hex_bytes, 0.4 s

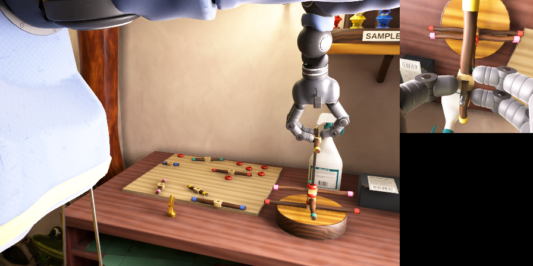R 308 271 939, 17 95 25, -95 9 29, 14, tips 0 -20 159, 15 16 160, -15 16 160. Base. Camera 524, 0 27 96, 100 0 0

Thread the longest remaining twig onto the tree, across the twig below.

8FB85CB137F56B3807FFC800800800800800800800800800800800800
